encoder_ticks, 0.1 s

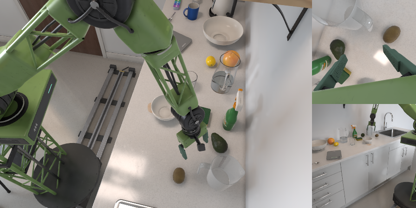R joints 7 47 113 -39 8 -95, 847 -115 129, 23 -12 -97, -79 -60 -12, 104. Torso joints 868. Base. Camera 699 -491 1001, -2 56 -83, 100 2 -1
2126,2579,3335,1601,2138,969,104,868,0,0,2048

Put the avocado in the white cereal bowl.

2095,2597,3313,1495,2225,1088,104,868,0,0,2048
